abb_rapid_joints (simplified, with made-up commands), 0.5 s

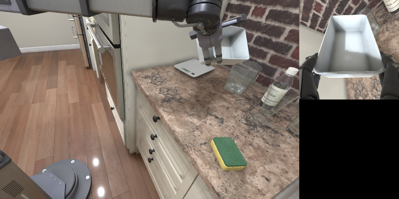R joints 71 122 122 57 -69 73, 499 -705 1162, 85 -9 -51, -49 -46 -74, 125, tips 18 -71 146, 18 71 146, -18 71 146, -18 -71 146. Torso joints 958. Camera -81 -749 1313, 71 33 -63, 47 -88 7
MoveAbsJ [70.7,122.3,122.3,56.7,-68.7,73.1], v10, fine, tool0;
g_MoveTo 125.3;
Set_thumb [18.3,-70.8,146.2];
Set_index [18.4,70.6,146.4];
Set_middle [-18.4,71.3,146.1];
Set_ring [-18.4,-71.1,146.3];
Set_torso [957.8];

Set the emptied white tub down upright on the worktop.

MoveAbsJ [69.4,73.9,73.9,42.7,-56.3,56.7], v400, fine, tool0;
g_MoveTo 110.8;
Set_thumb [17.5,-52.6,150.9];
Set_index [19.4,36.1,151.7];
Set_middle [-17.4,45.2,151.6];
Set_ring [-17.4,-38.8,152.7];
Set_torso [959.0];
